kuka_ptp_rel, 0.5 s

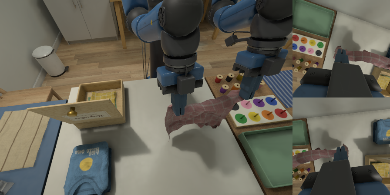R joints -12 30 92 -2 -102 5, 649 -105 287, 34 4 -94, 10 -100 0, 2. L joints -14 28 96 -7 -105 18, 627 101 288, 34 3 -94, 11 -99 0, 2. Torso joints 769. Base. Camera 826 -203 609, -58 4 -81, 13 99 -4

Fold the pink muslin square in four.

R: PTP_REL {A1 -0.01, A2 0.01, A3 -0.06, A4 -0.01, A5 0.03, A6 0.01}
R: GRIP(4.9)
L: PTP_REL {A1 0.05, A2 0.03, A3 -0.03, A4 0.02, A5 0.00, A6 -0.04}
L: GRIP(2.8)
SET_torso({t1 12.4})
